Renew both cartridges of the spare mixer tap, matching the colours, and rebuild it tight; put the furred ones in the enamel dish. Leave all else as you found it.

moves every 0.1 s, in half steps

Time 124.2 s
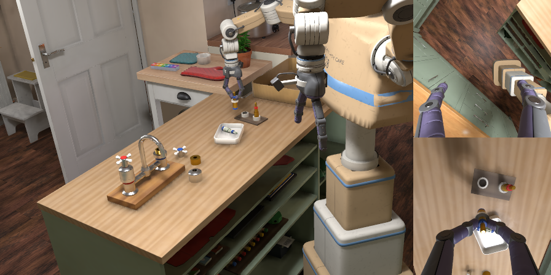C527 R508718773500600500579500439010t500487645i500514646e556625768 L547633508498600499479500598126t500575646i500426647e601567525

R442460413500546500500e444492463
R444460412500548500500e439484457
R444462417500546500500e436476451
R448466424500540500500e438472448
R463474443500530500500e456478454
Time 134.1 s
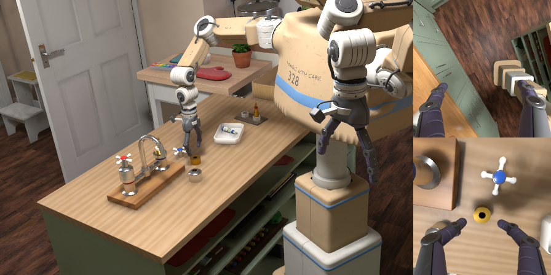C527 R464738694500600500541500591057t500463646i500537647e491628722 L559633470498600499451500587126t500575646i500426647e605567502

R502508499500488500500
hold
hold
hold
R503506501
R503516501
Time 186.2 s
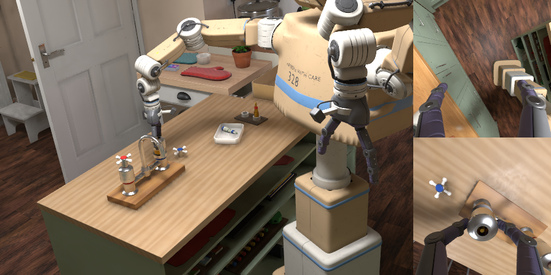C527 R432719678500600500495500400045t500469646i500532646e476623698 L559633470498600499451500587126t500575646i500426647e605567502

R504526500
R504522500
R503512501
hold
hold
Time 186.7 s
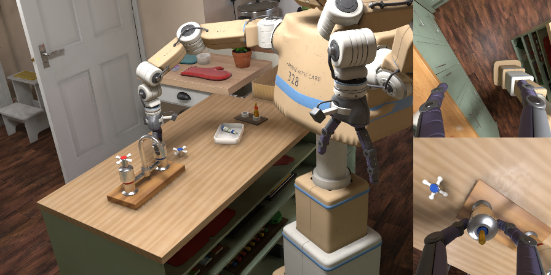C527 R432724678500600500495500400045t500469646i500531646e476626697 L559633470498600499451500587126t500575646i500426647e605567502

R504498500
hold
Rt500511497i500484496
Rt500504499i500495499
Rt500499500i500501500
Rt500497500i500503500
Rt500495500i500505500
Rt500492500i500508500
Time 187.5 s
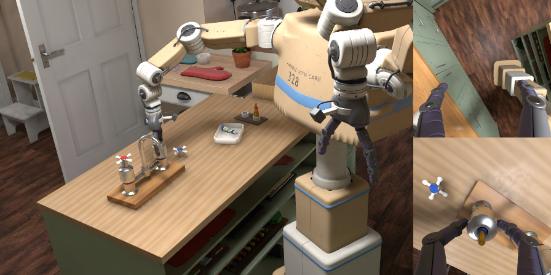C527 R433725678500600500495500400054t500465646i500535646e476626697 L559633470498600499451500587126t500575646i500426647e605567502

Rt500494500i500505500
Rt500497500
R503494501
R503482501
R503466501
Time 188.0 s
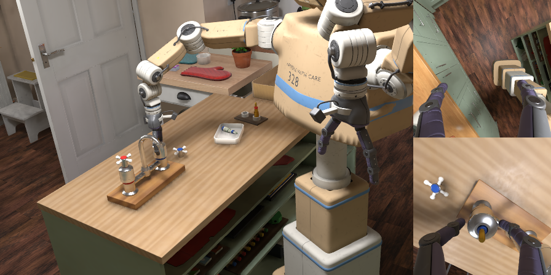C527 R432722678500600500495500400062t500460646i500539646e476625697 L559633470498600499451500587126t500575646i500426647e605567502

R503440501
R505424502
R511432515500496500500
R518452531500492500500
R531482558500490500500
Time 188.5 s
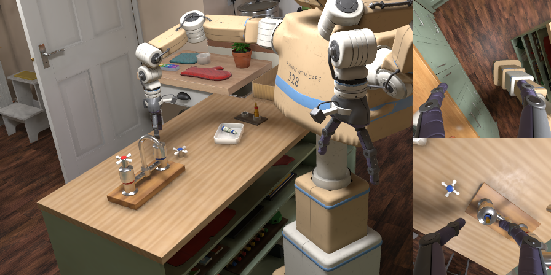C527 R434708683499600500499500400062t500460646i500539646e479618704 L559633470498600499451500587126t500575646i500426647e605567502

R543506579500490500500e535500558
R548522592501488497500e537506562
R547530591500486500500e542514554
R544550581500486500500e536526544
R536570567500486500500e522534527
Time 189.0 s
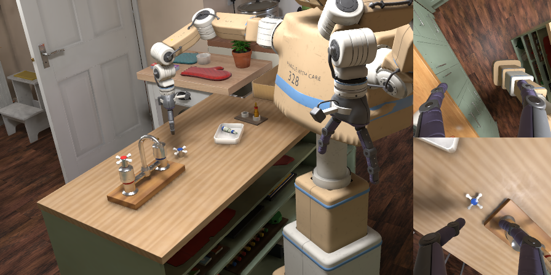C527 R445718705500600499511499401062t500460646i500539646e490620721 L559633470498600499451500587126t500575646i500426647e605567502

R523584545500486500500
R514588524500488500500
R507568508501492502500
R504540500501496502500
R503518498
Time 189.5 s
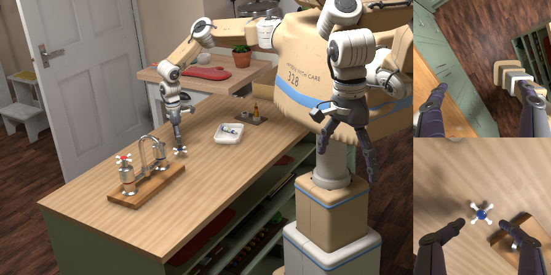C527 R448736710500600500519500402062t500460646i500539646e488628719 L558633470498600499451500587126t500575646i500426647e605567502

hold
hold
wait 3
R502496499
R502494499
hold
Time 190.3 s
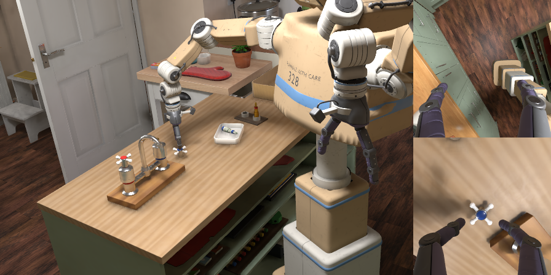C527 R448736710500600500518500402062t500460646i500539646e488629718 L559633470498600499451500587126t500575646i500426647e605567502

hold
hold
R503506501t500505500i500495500
R503516501
R504528500500502500500t500505500i500495500
R505534502t500505500i500495500
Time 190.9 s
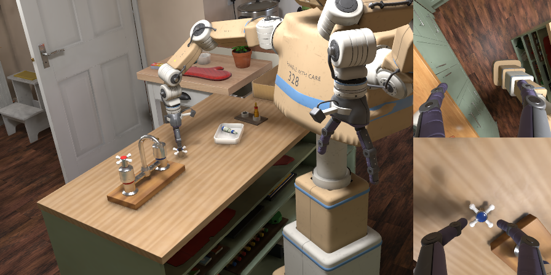C527 R448740710500600500518500402053t500465646i500535646e487631717 L559633470498600499451500587126t500575646i500426647e605567502

R504530500t500505500i500495500
R503522501i500495499
Ri500498500
Rt500505499i500493499
R502496499t500499500i500500501
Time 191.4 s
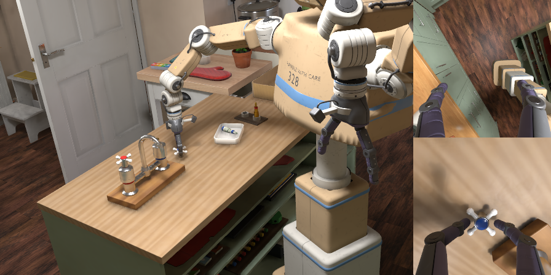C527 R448745710500600500518500402042t500471646i500529646e486634714 L559633470498600499451500587126t500575646i500426647e605567502

Rt500499500
Rt500504501i500496501
Rt500504500i500495500
Rt500505500i500494500
Rt500505500i500494500
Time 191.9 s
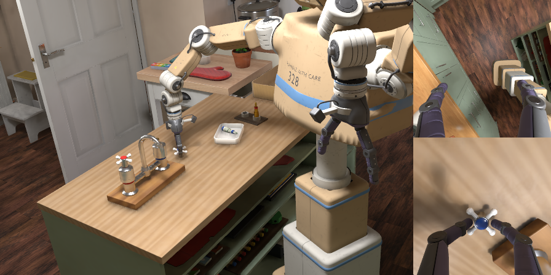C527 R448745710500600500518500402032t500475646i500524647e486634714 L559633470498600499451500587126t500575646i500426647e605567502

Rt500505500i500494500
Rt500505500i500494500
Rt500505500i500494500
Rt500507498i500489496
Rt500522490i500468483
Rt500534480i500453467
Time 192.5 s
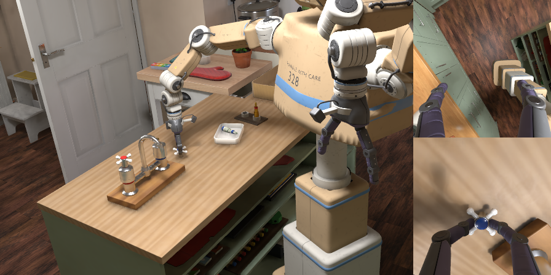C527 R448745710500600500518500402021t500480646i500518647e486634714 L559633470498600499451500587126t500575646i500426647e605567502

R503494501t500537477i500450462
R503484501t500537477
R503470498t500536478i500449461
R503454498
R502440499
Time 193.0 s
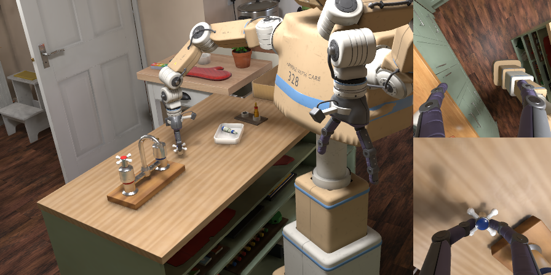C527 R448740710500600500518500402019t500482645i500518646e487631717 L559633470498600499451500587126t500575646i500426647e605567502

R503418501
R502402496
R497398486
R489400472
R480412452
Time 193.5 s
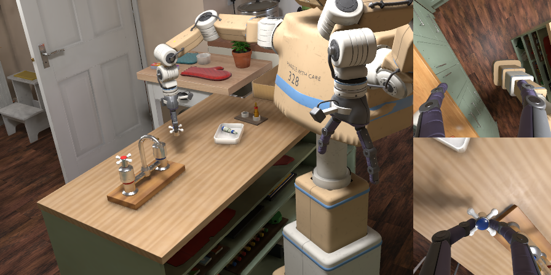C527 R446717708499600500518500402019t500482645i500518646e492622723 L559633470498600499451500587126t500575646i500426647e605567502

R471428432
R464448417500498500500
R460462410500498500500
R463472415e451476422
R466476420e458476425
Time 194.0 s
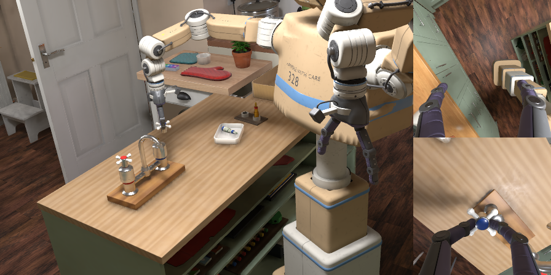C527 R437704687500600500518500402019t500482645i500518646e482617709 L558633470498600499451500587126t500575646i500426647e605567502

R475480440
R486486462
R496492484
hold
hold
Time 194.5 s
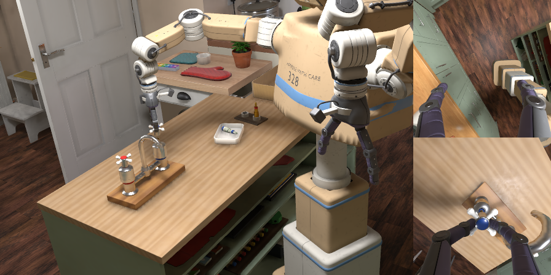C527 R432702678500600500518500402019t500482645i500518646e478615701 L559633470498600499451500587126t500575646i500426647e606567502

R503496501
R503498501
R503506501
R503514501
R503518501
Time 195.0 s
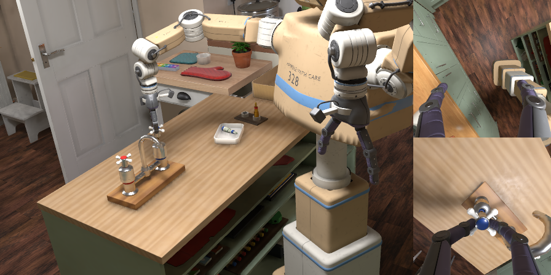C527 R432704678500600500519500402019t500482645i500518646e478616701 L559633470498600499451500587126t500575646i500426647e605567502

R503520501
R503522501
R504522500
R504526500
R504528500500498500500
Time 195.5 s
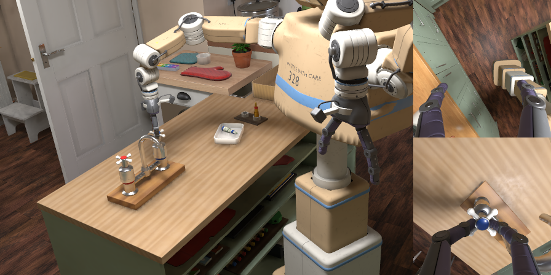C527 R432709678500600500518500402019t500482645i500518646e477618700 L559633470498600499451500587126t500575646i500426647e605567502

R504522500
hold
R504508500
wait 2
R504510500
R504512500
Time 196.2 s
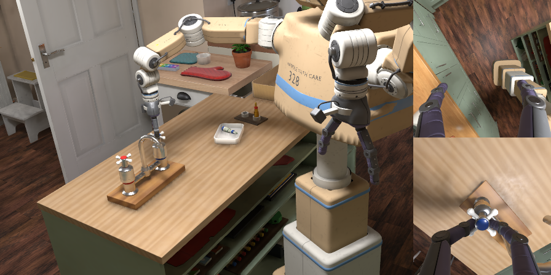C527 R432711678499600500519500402019t500482645i500518646e477619700 L559633470498600499451500587126t500575646i500426647e605567502

hold
hold
R504506500
R504502500
R504496500
R504492500
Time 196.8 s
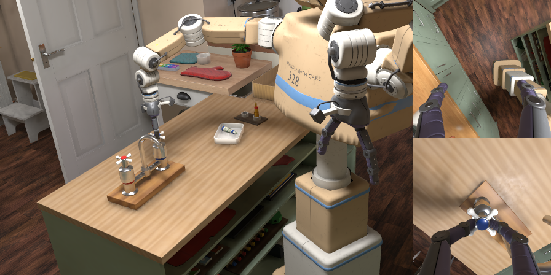C527 R432711678500600500519500402019t500482645i500518646e477619700 L558633470498600499451500587126t500575646i500426647e605567502

hold
hold
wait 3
R504494500t500520491i500470485
Rt500499500i500499500
Rt500498500i500502500
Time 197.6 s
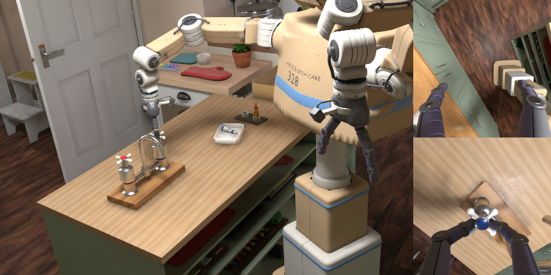C527 R432710678500600500519500402021t500481645i500519647e477619700 L559633470498600499451500587126t500575646i500426647e606567502

Rt500496500i500503500
Rt500491500i500510499
Rt500489501i500511500
Rt500494501i500508500
Ri500503500
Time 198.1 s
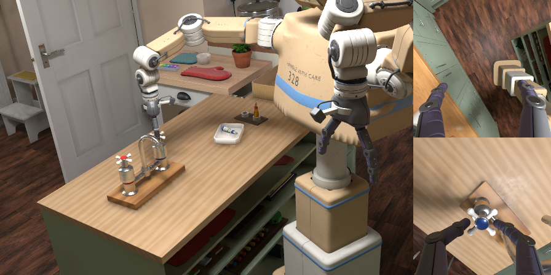C527 R432710678500600500519500402044t500469646i500530646e477619700 L559633470498600499451500587126t500575646i500426647e605567502

R503492501
R504480500
R504464502500502500500
R505450509500504500500
R507446521500506500500
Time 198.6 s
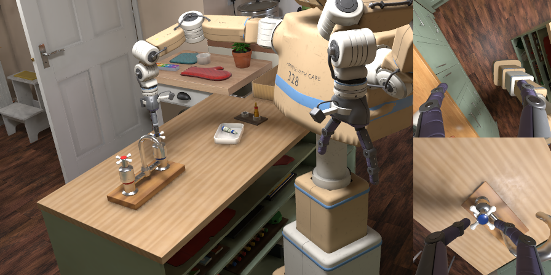C527 R432704679500600500518500402043t500470646i500530646e478616702 L559633470498600499451500587126t500575646i500426647e605567502

R513448539500508500500e514474524
R515452556500510500500e519468530
R517456562500510500500
R515462556502508499500
R512472541502506499500
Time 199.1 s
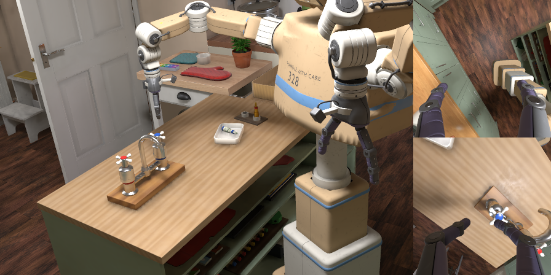C527 R435692692499600500510500401043t500470646i500530646e484610711 L559633470498600499451500587126t500575646i500426647e605567502

R507484521
hold
hold
hold
R504496500
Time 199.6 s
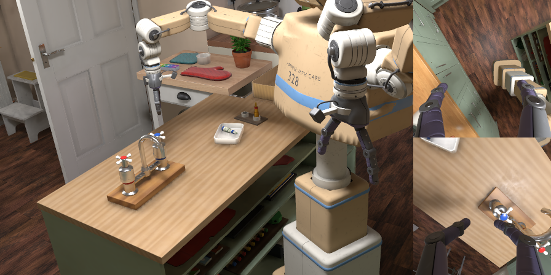C527 R436690695500600500509500400043t500470646i500530646e484610712 L558633470498600499451500587126t500575646i500426647e605567502

B502501501
B508504504
B516509508
B524513512
B531517515
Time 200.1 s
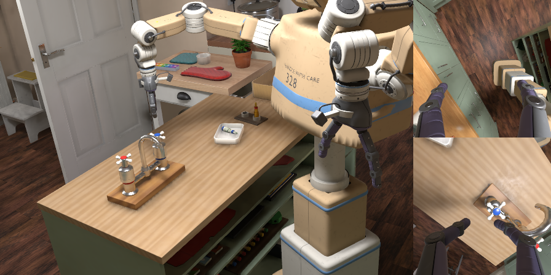C527 R430690686500600500511500401043t500470646i500530646e478610704 L558633464498600498449500586126t500575646i500426647e603567496

B536520518
B539522520
B540523520
B540522519
B537521518
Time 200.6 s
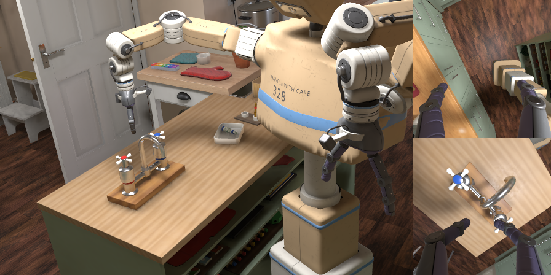C527 R414690655500600500518500402043t500470646i500530646e461610677 L557633442498600498443500582126t500575646i500426647e600567478

B531517516
B526514513
B517509509
B508505504
hold
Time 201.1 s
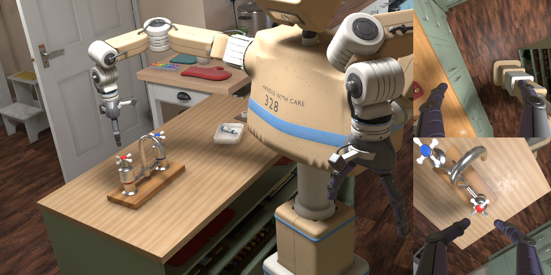C527 R405690636500600500522500402043t500470646i500530646e452610661 L557634429498600499440500580126t500575646i500426647e600567468

hold
hold
hold
hold
hold
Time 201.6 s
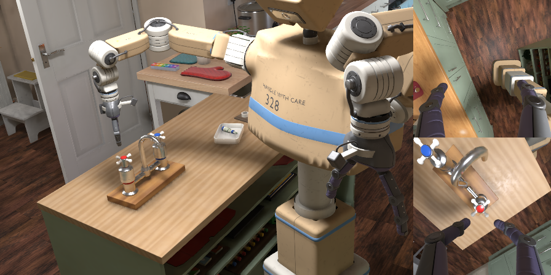C527 R405690637500600500522500402043t500470646i500530646e451610660 L556633430499600499440500580126t500575646i500426647e599567468

hold
hold
hold
hold
hold
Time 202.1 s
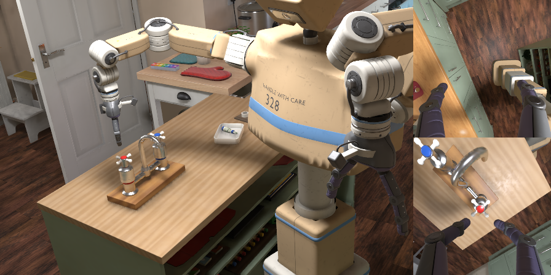C527 R405690637500600500522500402043t500470646i500530646e452610661 L557633430498600498440500580126t500575646i500426647e599567468

hold
hold
hold
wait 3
R505498502
hold
